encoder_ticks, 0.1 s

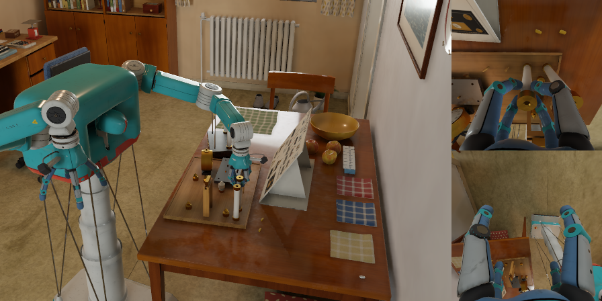R joints 87 101 -59 99 112 -111 -115, 360 -483 1209, -1 0 -100, -76 65 1, 126, tips 0 -73 123, 72 0 123, 0 72 123, -72 0 123. L joints 70 34 -65 70 -104 87 15, 547 179 893, -1 1 -100, 84 -54 -1, 24, tips 0 18 123, 18 0 123, 0 -19 123, -18 0 123. Torso joints 477. Base. Camera 1064 -1227 1847, -33 81 -48, 92 39 2
3035,3194,1374,3180,3323,790,734,126,0,-73,123,72,0,123,0,72,123,-72,0,123,2839,2437,1308,2846,865,3040,2213,24,0,18,123,18,0,123,0,-19,123,-18,0,123,477,0,0,2048

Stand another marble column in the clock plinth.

3035,3194,1374,3180,3323,790,734,126,0,-73,123,72,0,123,0,72,123,-72,0,123,2840,2437,1309,2846,865,3041,2214,17,0,14,121,10,0,120,0,-12,120,-11,0,120,477,0,0,2048
